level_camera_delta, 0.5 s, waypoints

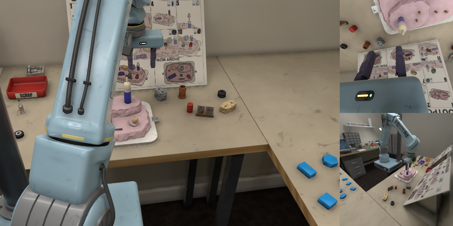R -79 473 819, 0 100 -1, -98 0 -18, 48. Camera 631, 3 61 79, 100 -4 0

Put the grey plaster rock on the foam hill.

R535513544500539500500
